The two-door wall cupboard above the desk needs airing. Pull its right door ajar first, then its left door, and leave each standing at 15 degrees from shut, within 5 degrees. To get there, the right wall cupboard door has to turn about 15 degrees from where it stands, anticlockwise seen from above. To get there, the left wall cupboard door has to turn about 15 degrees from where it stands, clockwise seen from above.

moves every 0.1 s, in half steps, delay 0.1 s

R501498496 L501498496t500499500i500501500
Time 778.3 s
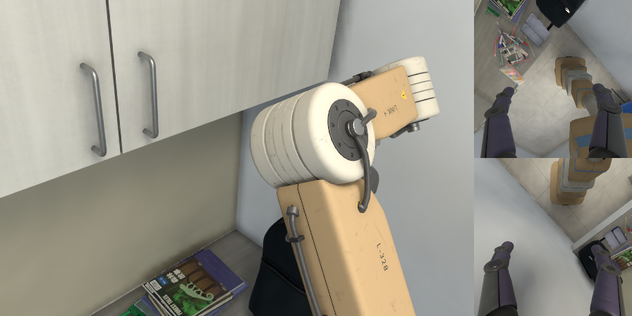C530 R668626389500600500400500501126t500426646i500574647e706550347 L548618392500600500600500499126t500575646i500426647e521548342

L502498498500500496500t500488500i500512500
L504498501499500490500
R500498498 L505496507497498476500t500489500i500511500
L508496513495498460500t500493499i500510499
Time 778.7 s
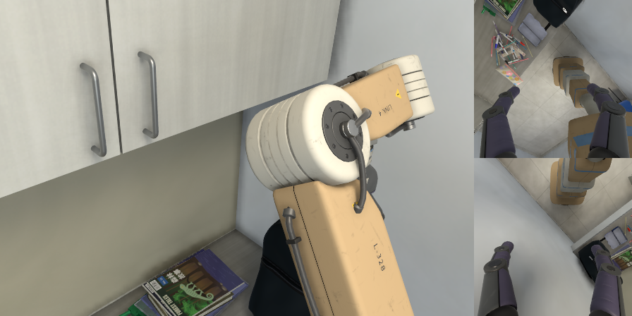C530 R668626389500600500400500501126t500426646i500574647e706550347 L549618392505600499600495499110t500564646i500437647e520549342

L510498519493498442500t500494500i500511500
L513498525491498429500t500495500i500511500
L514498529490498419500t500494500i500512500
L512496531489498413500t500493500i500512500
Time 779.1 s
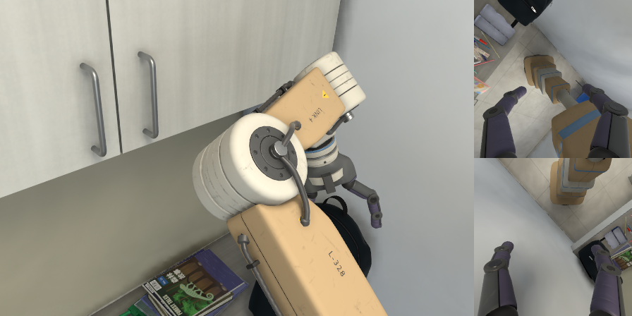C530 R668626389500600500400500501126t500426646i500574647e706550347 L552618397545589494589455502091t500556646i500449647e506558344

L508496529491496410500t500492500i500512500
L503494528493494410500t500492500i500512500
L493490525496494418500t500492500i500512500
L485488522499492428500t500492500i500512500
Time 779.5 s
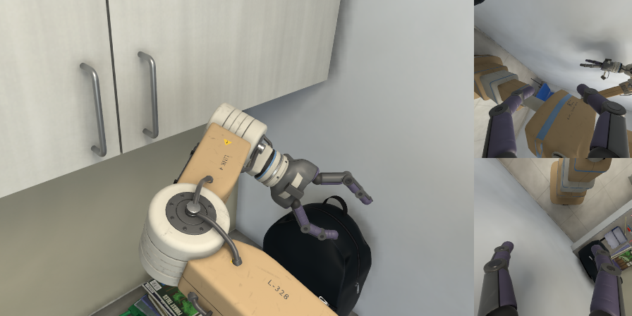C530 R667626389500600500400500501126t500426646i500574647e706550347 L554616403588546491547412508068t500547646i500463647e490582347

L476484521502490435500t500492500i500510500
L468482518503488439500t500489500i500505500
L460480515505484443500t500488500i500504500
L451476514506480447500t500488500
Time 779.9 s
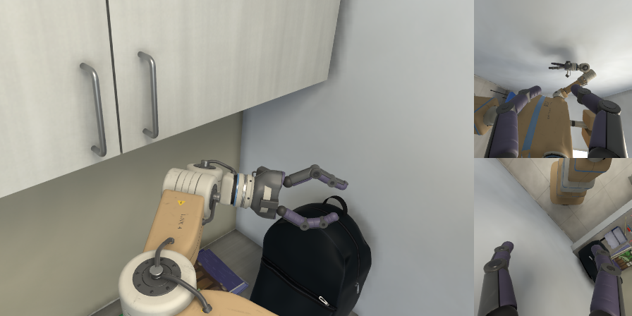C530 R668626389500600500400500501126t500426646i500574647e707550347 L548613408600504498505400508046t500536646i500473647e483605344

L445474513506478449500t500491498i500516496
L441472509506474451500t500497500i500501500
L436472506506470449500t500499500
L430468501505464445500t500500501
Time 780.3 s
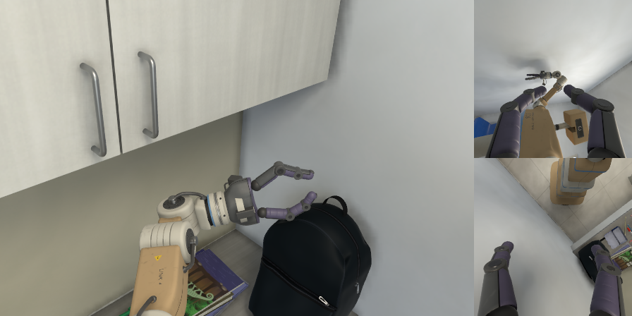C530 R668626389500600500400500501126t500426646i500574647e707550347 L536607412595471513471404502029t500526645i500480645e481624336

L419468496503458439500
L412466491500452437500
L408466485498448436500e536588431
L409464481498446434500
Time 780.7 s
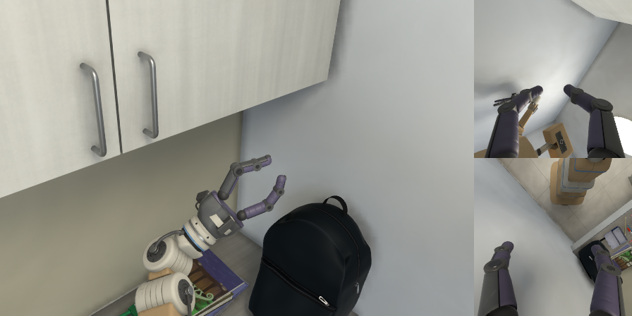C530 R668626389500600500400500501126t500426646i500574647e707550347 L518600412569438538438422486034t500526646i500475647e485643324

L411466479496448436500
L417470478497452440500
L423472477497456442500
L435478480498462448500
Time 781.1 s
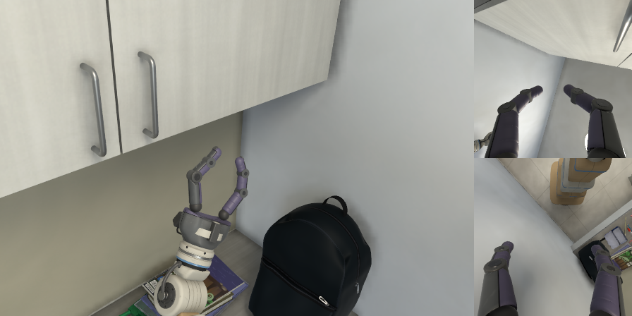C530 R668626389500600500400500501126t500426646i500574647e706550347 L499594409522421557421451463034t500526646i500475647e492656312

L448482484499470456500
L458484487500476466500
L468486488501482472500
L479488491502486480500
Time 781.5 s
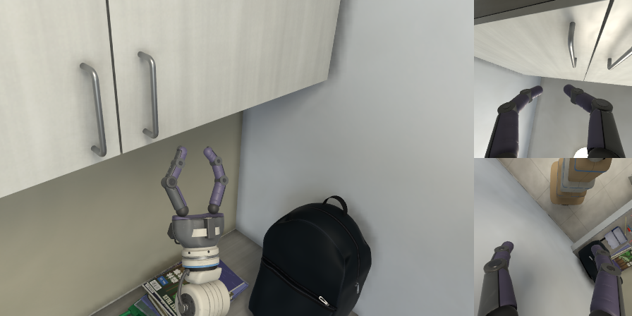C530 R668626389500600500400500501126t500426646i500574647e706550348 L488591407490420559419472448034t500526646i500475647e500664311

L489492493501492488500
L495494495501496494500
hold
hold
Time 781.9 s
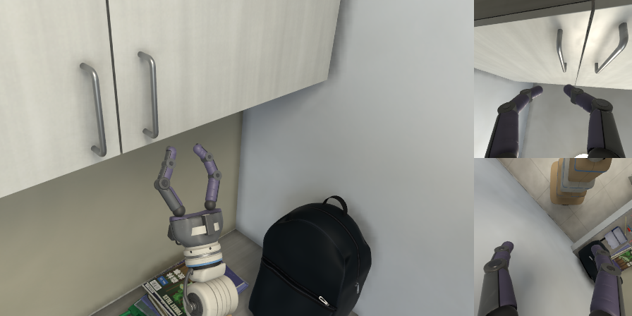C530 R668626389500600500400500501126t500426646i500574647e706550348 L484590406478421557420481443034t500526646i500475647e503666313

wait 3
L503494496
L505492493
hold
hold
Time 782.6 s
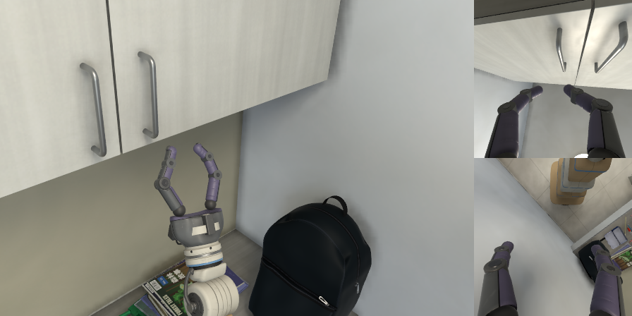C530 R668626389500600500400500501126t500426646i500574647e706550347 L484590405478421557420481443034t500526646i500475647e503666313

L504496498
hold
L502496500500498500500
L496494502501496496500
L487488512505494489500
L477482523510490483500
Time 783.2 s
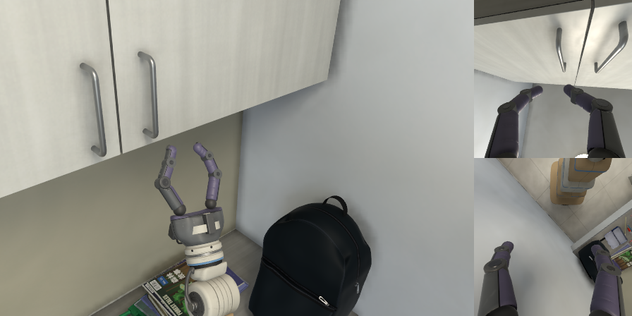C530 R668626389500600500400500501126t500426646i500574647e706550348 L484589406476421557421482442034t500526646i500475647e504666314

L466478536511488478500
L459474545509488479500
L457474548506490483500t500495500i500505500
L463478541
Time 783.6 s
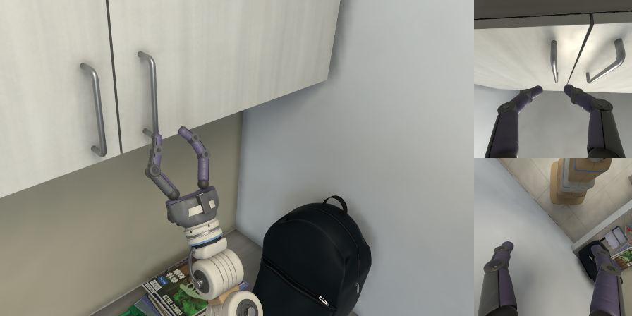C530 R668626389500600500400500501126t500426646i500574647e706550348 L477586413462421549424496435034t500526646i500475647e509667329

L469482530500498496500t500495500i500505500
L480486519t500495500i500505500
L491490511t500495500i500505500
L499494504t500495500i500505500
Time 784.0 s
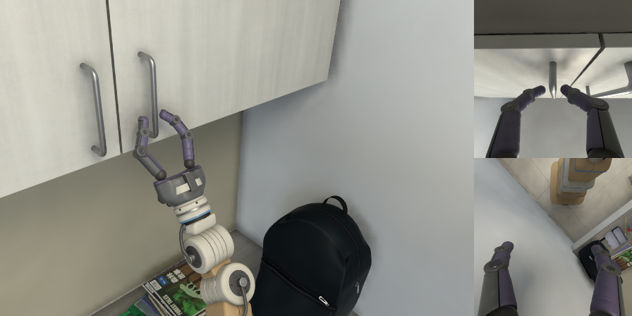C530 R667626389500600500400500501126t500426646i500574647e706550347 L470583420457423547426500433023t500520646i500481647e509663338

Lt500495500i500505500
Lt500495500i500505500
Lt500495500i500505500
Lt500495500i500505500
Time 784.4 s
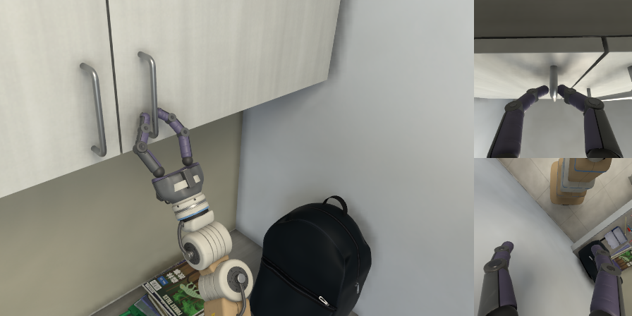C530 R668626389500600500400500501126t500426646i500574647e706550347 L469582421457423547426500433011t500514646i500486647e509662339

Lt500495500i500505500
Lt500495500i500505500
Lt500498500i500506500
L505496495t500489494i500516491
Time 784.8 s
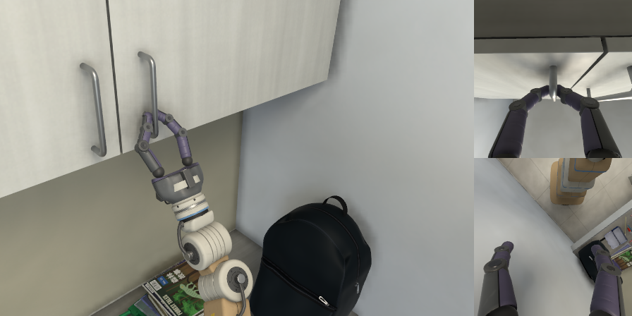C530 R668626389500600500400500501126t500426646i500574647e706550347 L469582421457423547426500433000t500508646i500492647e509662339

L511496491500498500500t500474483i500535474
L522496481500496500500t500471480i500538469
L537496469500492500500t500462467i500548448
L555496455502492502500i500548449
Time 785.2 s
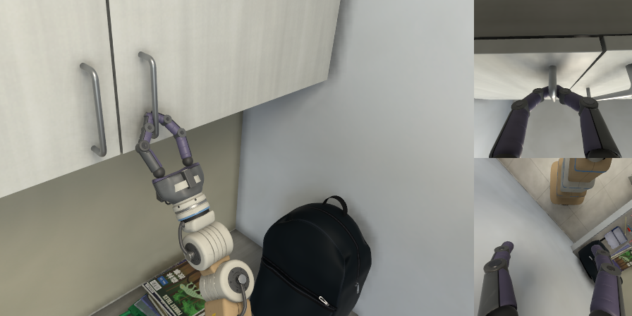C530 R667626389500600500400500501126t500426646i500574647e707550347 L469582421456423547427500432000t500506645i500496645e510663339

L568496447502490502500t500462468i500549449
L568496449502492502500
L565498454500494500500
L559498456
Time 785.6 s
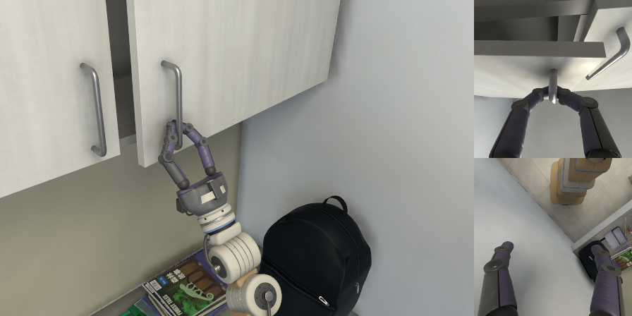C530 R668625389500600500400500501126t500426646i500574647e707550347 L481582412454423544431500428000t500504644i500496645e515668335

L557498459
L554496461502502502500t500465472i500547453
L547494470t500481486i500531476
L536496478t500507499i500498497
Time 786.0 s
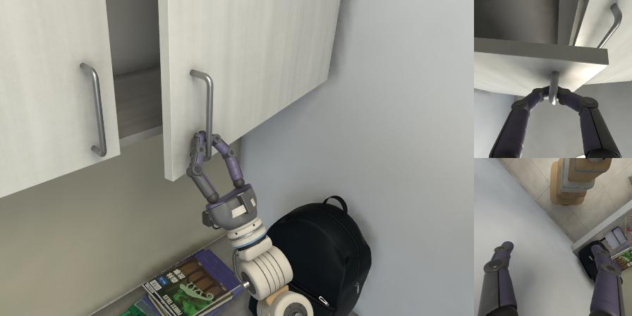C530 R667626389500600500400500501126t500426646i500574647e706550348 L492582404453423544431500427000t500504644i500496645e520672331

L524496485t500522502i500478502
L515498490500502500500t500521502i500477503
L507498495
Lt500505500i500491501
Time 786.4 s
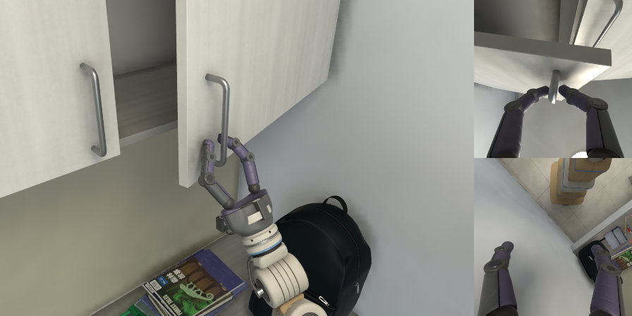C530 R668626389500600500400500501126t500426646i500574647e706550347 L498582401454423544431500428022t500522645i500482646e523673330

Li500497500
hold
hold
Lt500500501i500501500
Lt500499501
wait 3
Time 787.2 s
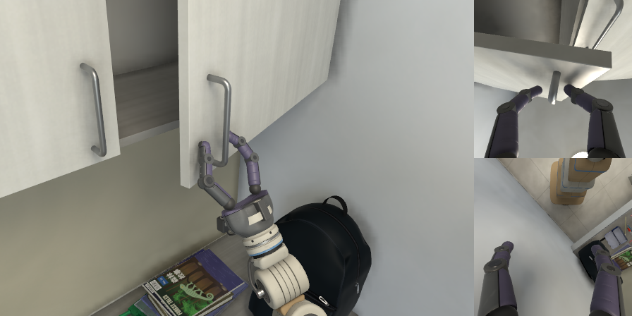C530 R668626389500600500400500501126t500426646i500574647e706550347 L498582401454423545430500428034t500526646i500475647e523673329

L513502488
L527506477502502502500
L536516449509506505500
L527520426513510508500
L488520419515514510500
